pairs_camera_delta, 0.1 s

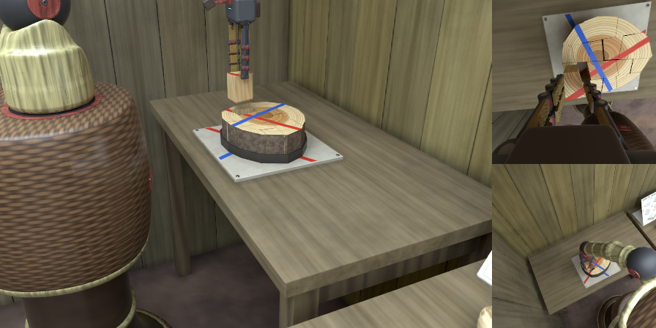R -12 -247 1189, 1 89 45, 33 42 -85, 37. Base. Camera 497, -1 -90 -44

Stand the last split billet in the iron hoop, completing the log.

position x=+8 y=+17 z=-16 rotation rx=-0.5 ry=+1.9 rz=+0.8 grip=-5 | base forward=+0 left=+0 turn_left=+0.0
